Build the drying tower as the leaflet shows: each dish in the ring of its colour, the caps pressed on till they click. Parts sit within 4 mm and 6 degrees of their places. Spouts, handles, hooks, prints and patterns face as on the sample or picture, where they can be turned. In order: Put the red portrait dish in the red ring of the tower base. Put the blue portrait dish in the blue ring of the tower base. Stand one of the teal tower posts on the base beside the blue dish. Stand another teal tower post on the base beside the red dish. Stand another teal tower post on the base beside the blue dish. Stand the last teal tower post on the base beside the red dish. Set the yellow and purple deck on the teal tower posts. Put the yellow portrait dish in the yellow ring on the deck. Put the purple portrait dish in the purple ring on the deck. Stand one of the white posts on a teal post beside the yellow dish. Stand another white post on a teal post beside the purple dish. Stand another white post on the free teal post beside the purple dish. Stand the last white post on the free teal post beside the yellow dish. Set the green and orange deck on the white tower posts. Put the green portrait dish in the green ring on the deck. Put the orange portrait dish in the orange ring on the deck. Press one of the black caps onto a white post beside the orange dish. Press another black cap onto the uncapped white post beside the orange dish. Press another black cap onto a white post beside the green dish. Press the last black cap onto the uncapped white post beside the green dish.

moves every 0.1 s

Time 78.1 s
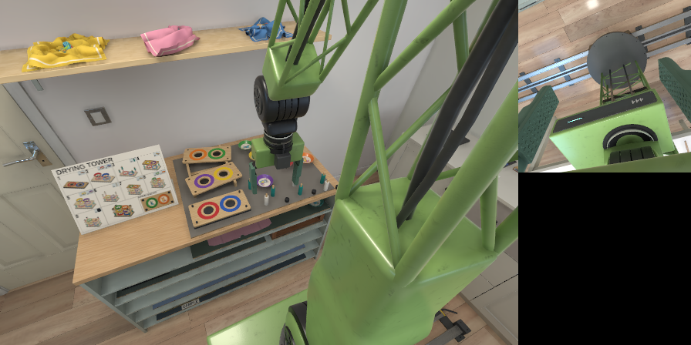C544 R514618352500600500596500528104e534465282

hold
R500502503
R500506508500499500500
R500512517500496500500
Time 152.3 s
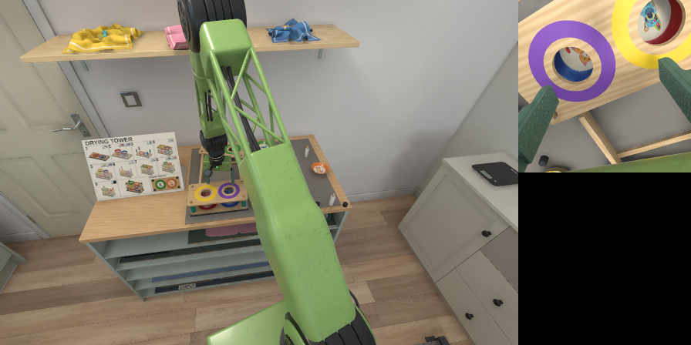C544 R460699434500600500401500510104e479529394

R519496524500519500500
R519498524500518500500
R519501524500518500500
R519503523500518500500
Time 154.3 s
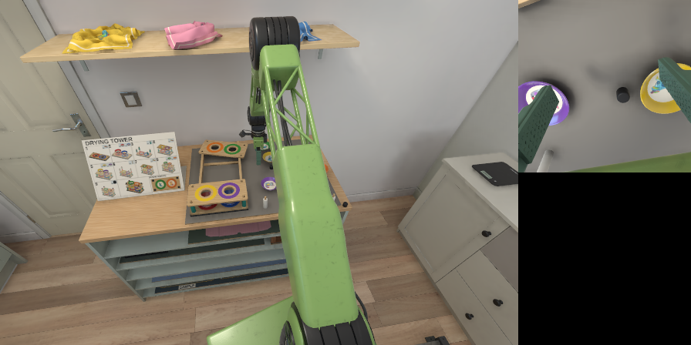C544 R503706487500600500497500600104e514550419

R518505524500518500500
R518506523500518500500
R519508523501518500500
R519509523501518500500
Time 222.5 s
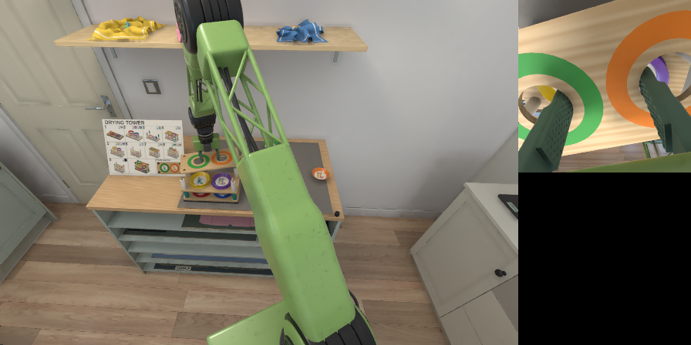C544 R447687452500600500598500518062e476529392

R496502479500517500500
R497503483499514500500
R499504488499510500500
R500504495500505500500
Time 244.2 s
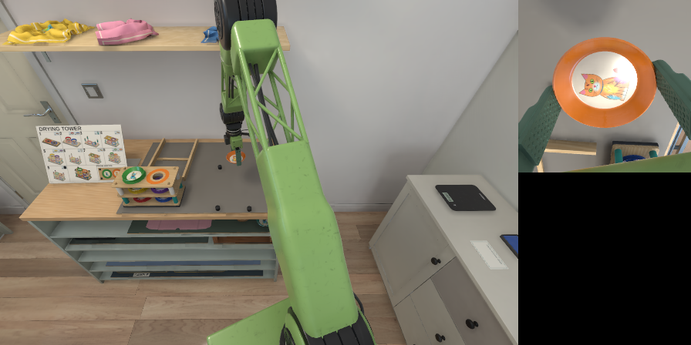C544 R473689463500600500533500406091e494531401

R450493485500498500500
R449493484500498500500
R449493484500498500500
R449493485500498500500
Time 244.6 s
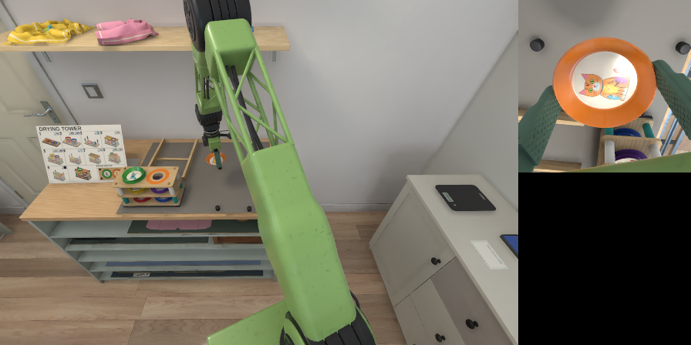C544 R450686456500600500536500407091e479530394

R449493485500497501500
R450493484
R450493484500498500500
R449493485500498500500
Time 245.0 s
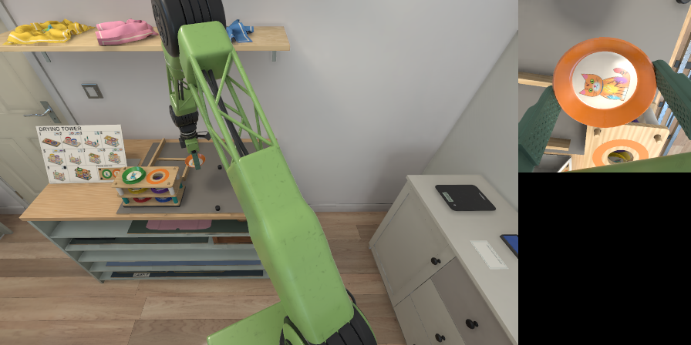C544 R427682449500600500539500408091e466530387

R449494485500498500500
R450494485500498501500
R449496484500498501500
R450498484500498500500
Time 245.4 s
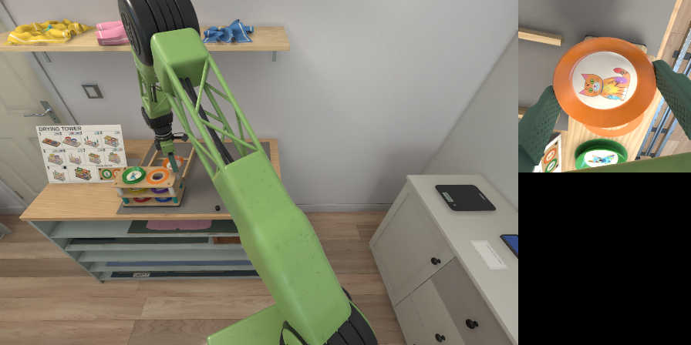C544 R405680442500600500542500409091e453532380

R454504486500498500500
R462511489500498500500
R477514493
R489512497
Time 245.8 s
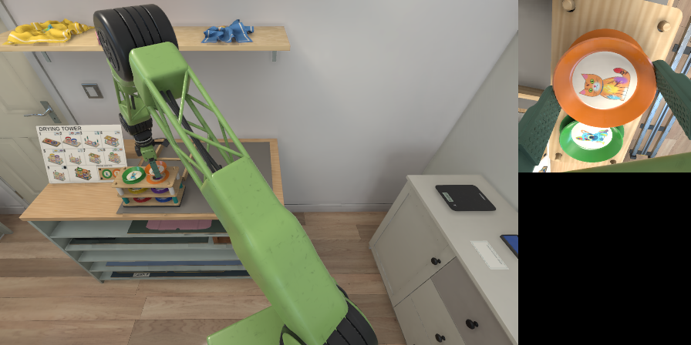C544 R388684437501600500544500410091e442538377

R498507499500500501500
R500503500
hold
hold
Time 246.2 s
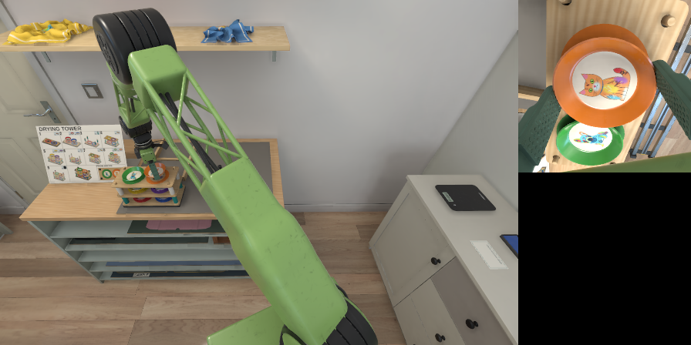C544 R387686437500600500544500410091e441539377

R500504500
R500508500
R500510500
R501510500
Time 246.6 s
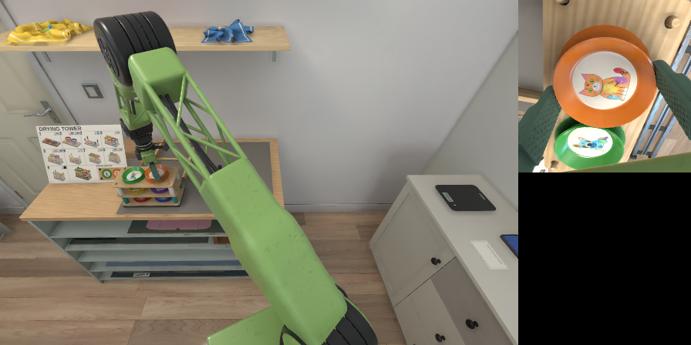C544 R388689437500600500544500410091e441541378

R501508500
R500507501
hold
R500501500
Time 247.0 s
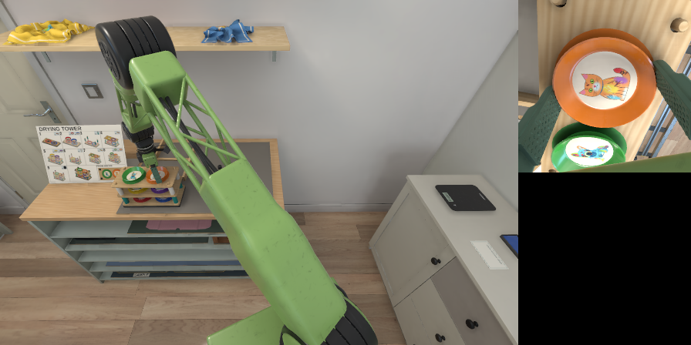C544 R388691437500600500544500410091e440543379

hold
hold
R500500500500500500512
hold
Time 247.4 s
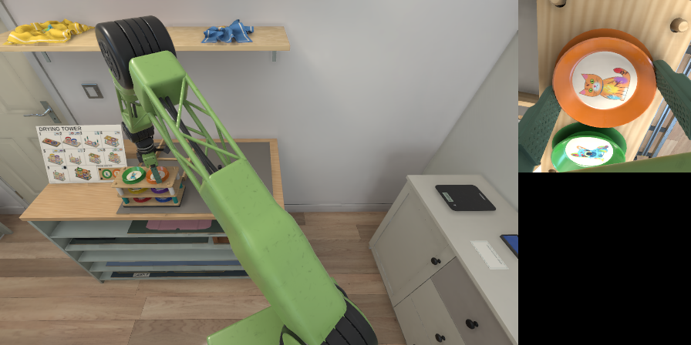C544 R388691437500600500544500410092e440543379

hold
hold
R500499500
R500494500
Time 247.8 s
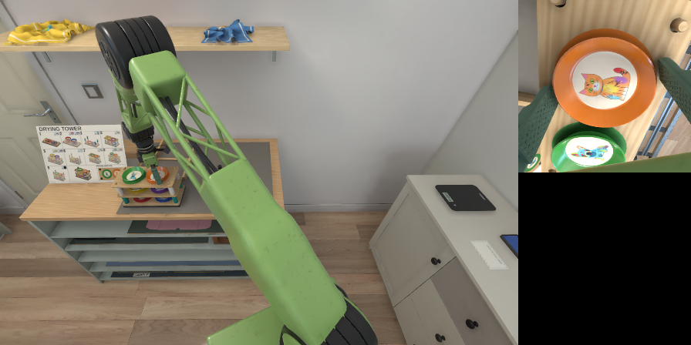C544 R388691437500600500544500410104e440543379

R500488500
R504481499500499500500
R510477498500497500460
R522480496500493500460
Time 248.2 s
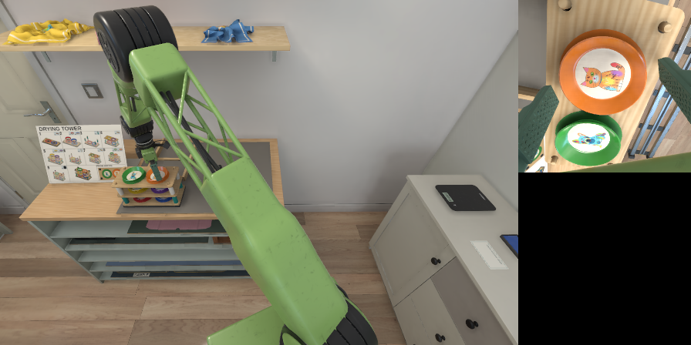C544 R389685437500600500545500411104e443537377

R534487494500488500460
R543495492499485500460
R549500490499484500460
R551505490500484499473
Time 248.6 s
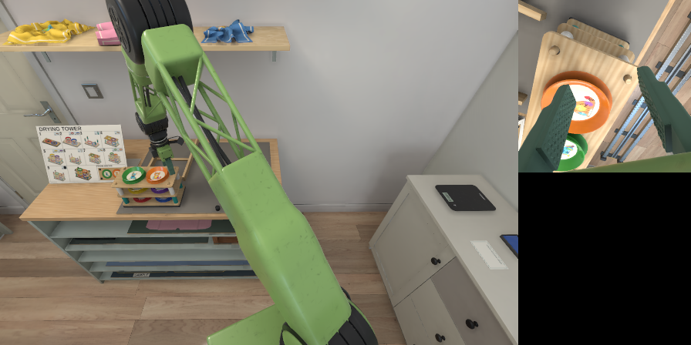C544 R408681433499600500564500423055e454528376

R551507490500484499500
R551508490500484500500
R551509491500484500500
R551508491500484499500
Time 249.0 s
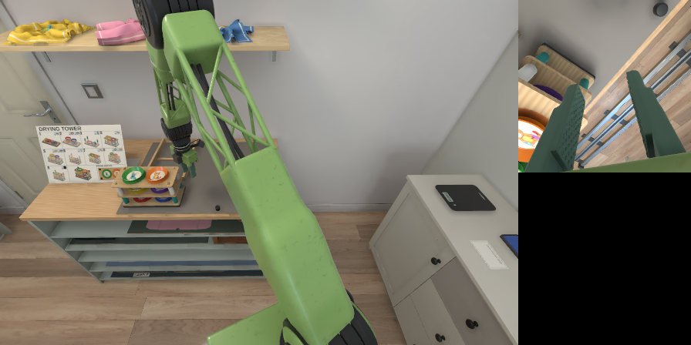C544 R431684429499600500581501441042e465522379

R550509491500483499500
R551509490499483500500
R551508490499484500500
R551508491500484499500
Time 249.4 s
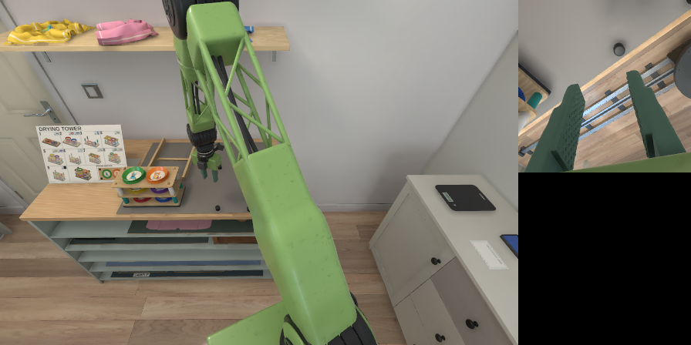C544 R454688425499600500593500464042e477520383

R550510490500484499500
R549513490500484500500
R548518491500484500500
R544525492500483499500
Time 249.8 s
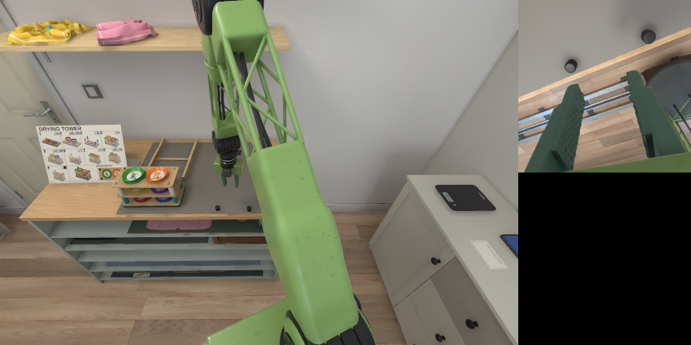C544 R473693421499600500599501485042e489520389

R539532493500483499500
R531540494500484500500
R523544496500485500500
R514542498500486500500
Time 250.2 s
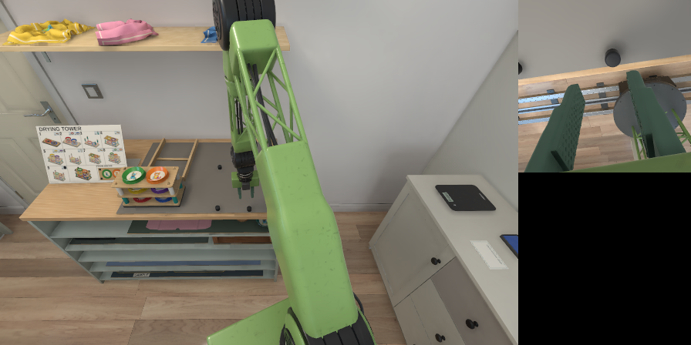C544 R490711418500600500599500514042e495533403

R506535499500488500500
R502525499500492500500
R501515500500495500500
R501506500
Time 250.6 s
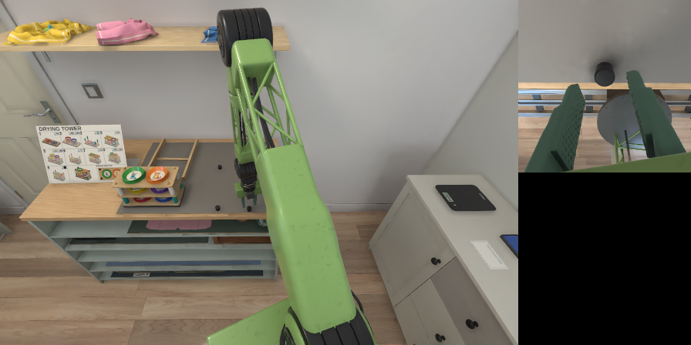C544 R492723417500600500596500526042e494544411

hold
R500500500
hold
hold
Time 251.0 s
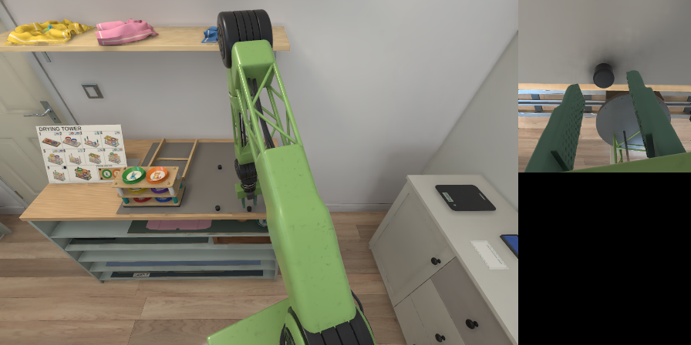C544 R492723417500600500596500527042e494545411

R500504500
R500509500
R499513501
R499515500
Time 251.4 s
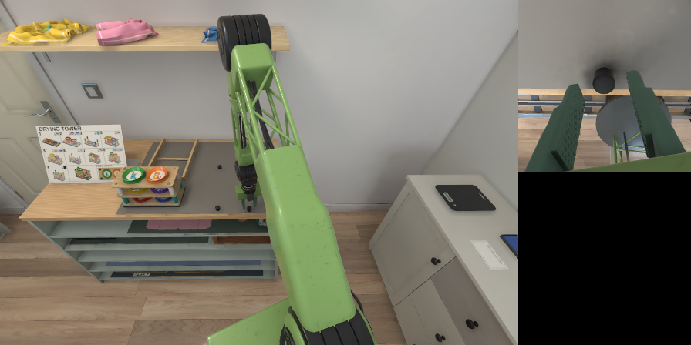C544 R492727417500600500596500527042e493548413

R500514499
R500510500
R500504500
hold
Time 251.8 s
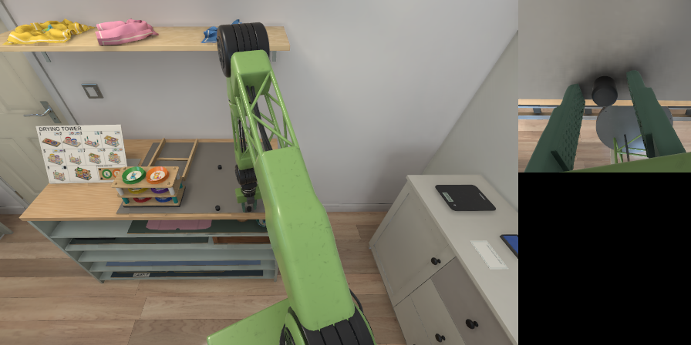C544 R492731417500600500596500527042e493552415

R500500500500500500468
hold
hold
hold
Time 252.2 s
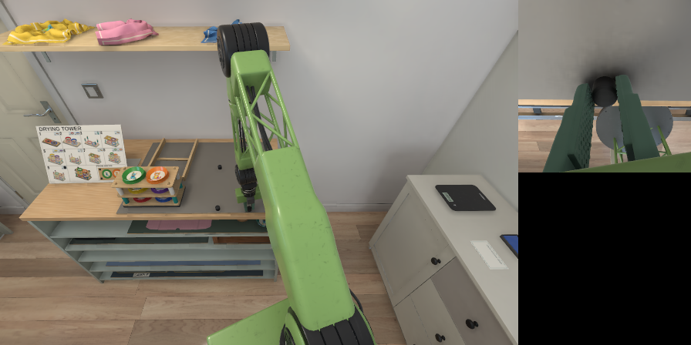C544 R492731417500600500596500527022e493552415

hold
hold
hold
R500499500
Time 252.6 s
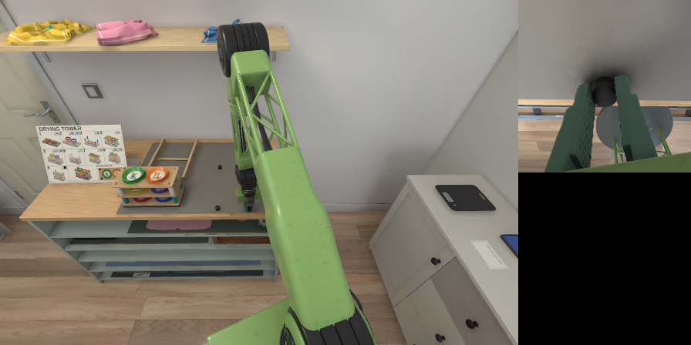C544 R492731417500600500596500527021e493552415

R500498500
R500493500
R499486500
R494475500500499500500
